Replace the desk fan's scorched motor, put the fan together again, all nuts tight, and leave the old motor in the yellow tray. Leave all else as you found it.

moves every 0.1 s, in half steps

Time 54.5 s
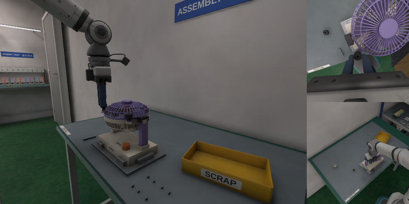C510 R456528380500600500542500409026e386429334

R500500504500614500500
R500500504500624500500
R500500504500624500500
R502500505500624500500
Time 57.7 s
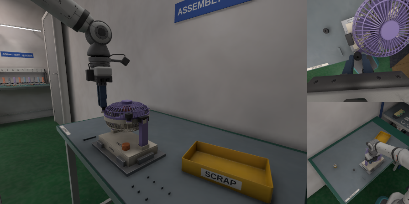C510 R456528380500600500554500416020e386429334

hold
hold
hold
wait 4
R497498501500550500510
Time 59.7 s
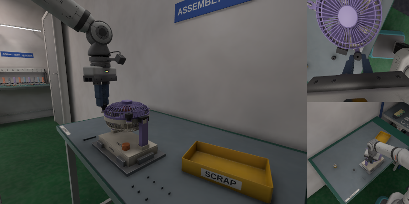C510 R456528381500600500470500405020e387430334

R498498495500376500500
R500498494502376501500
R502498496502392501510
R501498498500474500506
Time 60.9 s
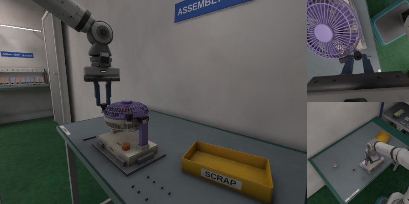C510 R456528381500600500411500454020e387430335

R498500499500434500500
R495500496500386500500
R497500497500376500500
R498500495499376502500
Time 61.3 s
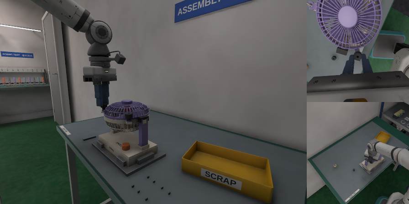C510 R456528381500600500470500405019e387430334

R498500495501374503500
R500500494501374503500
R500500496499392502510
R501500498500476500507
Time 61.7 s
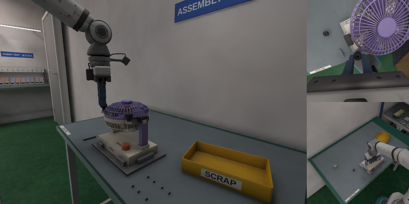C510 R456528380500600500546500411019e386429334

R499500502500566500500
R498500504500614500500
R500500506500624500500
R502498505500624500500
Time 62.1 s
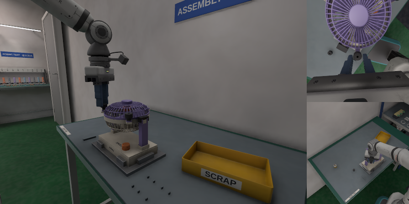C510 R456528381500600500469500405026e386429334

R502498505500624500500
R503500503500626500500
R503500503498608499484
R502500501500524500500
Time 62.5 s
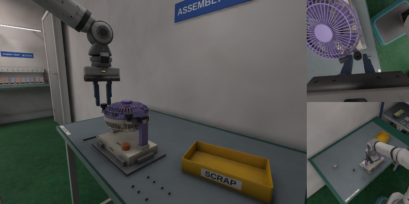C510 R456528381500600500411500454026e387430335

R498500499500434500500
R495498496500386500500
R498498495500376500500
R498498495502376501500
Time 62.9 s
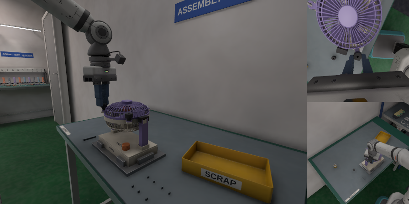C510 R456528381500600500470500405020e387430334

R500498496502376501500
R500498494500376500500
R500498496500392500510
R501498498500474500506
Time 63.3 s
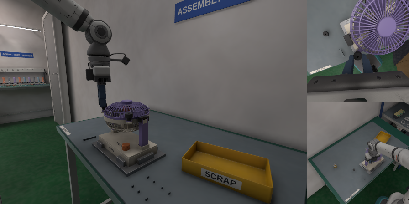C510 R456527380500600500546500411025e386429334

R499498502500566500500
R500500504500614500500
R500502506500624500500
R500500504498624499500
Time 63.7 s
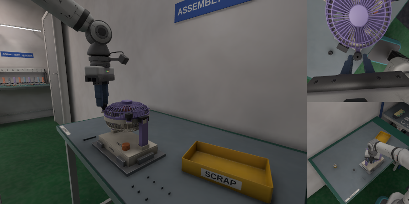C510 R456528381500600500469500405026e386429334

R502500505498624499500
R503500503500624500500
R503500503500608500484
R500500500500526500500
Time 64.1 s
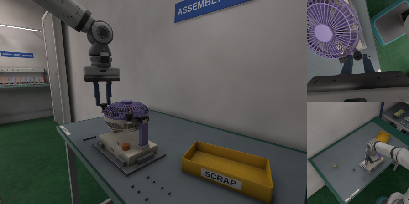C510 R456527381500600500411500454026e387430335

R498500499500434500500
R497498497502386501500
R498498495502376501500
R498498495502376501500
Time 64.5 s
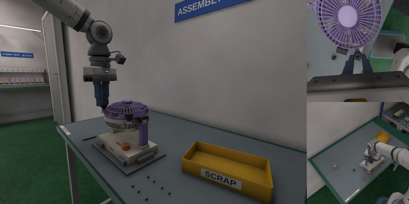C510 R456528381500600500470500405020e387430334

R500498496500376500500
R500498494500376500500
R502498496502392501510
R501498498502474501506
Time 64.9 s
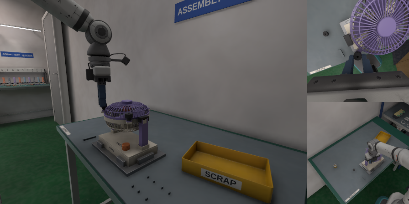C510 R456527380500600500546500411026e386429334

R499498502500566500500
R498500506498614499500
R500500506500624500500
R502500505500624500500
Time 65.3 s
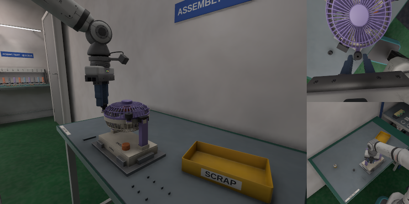C510 R456527381500600500469500405026e386429334

R503500503500624500500
R503500503498624499500
R503500503501608498484
R500500500501526498500
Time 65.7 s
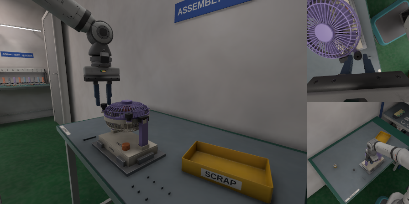C510 R456528381500600500411500454026e387430335

R497500497500434500500
R497498497499386502500
R497498497499376502500
R498500495500376500500
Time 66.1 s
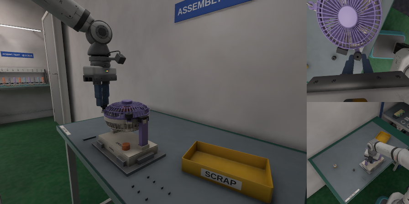C510 R456527381500600500470500405021e387430334

R498500495502376501500
R500498494499376502500
R500498496499382502500
R502500496499424502500
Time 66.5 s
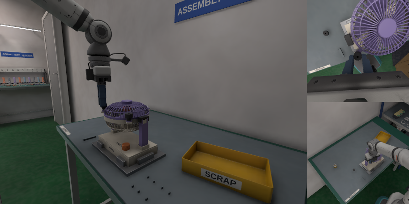C510 R456527380500600500551500414021e386429334

hold
R500500500500496500500
hold
hold
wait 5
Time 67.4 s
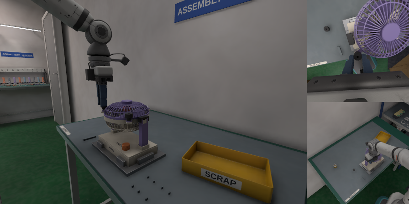C510 R456527380500600500555500417021e386429334

R499500502500550500510
R498500504500600500505
R498500506500622500500
R500500506500624500500
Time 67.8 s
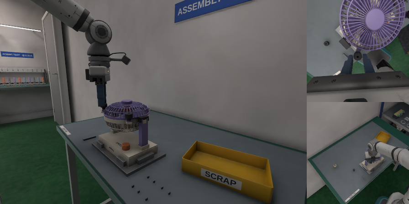C510 R456527380500600500502500400026e386429334

R502500505500624500500
R503500503500624500500
R503500503498624499500
R503500503498608499484
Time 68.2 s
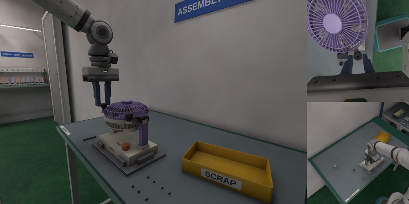C510 R456528381500600500423500436026e387430335

R502500501500524500500
R499500497502434501500
R495498496502386501500
R498498495500376500500
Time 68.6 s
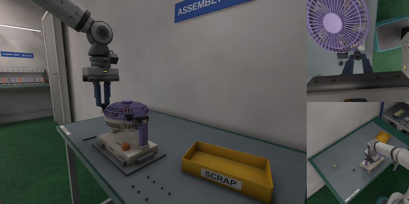C510 R456528381500600500440500420021e387430334

R498498495500376500500
R500498496502376501500
R502498496502376501500
R502498496500392500510
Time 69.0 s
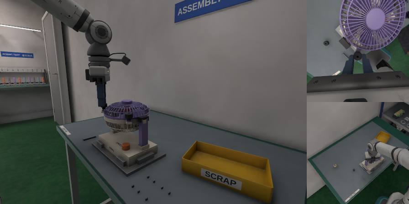C510 R456528380500600500525500403021e386429334

R501498498500474500505
R499498502500566500500
R498500506500614500500
R500502506500624500500
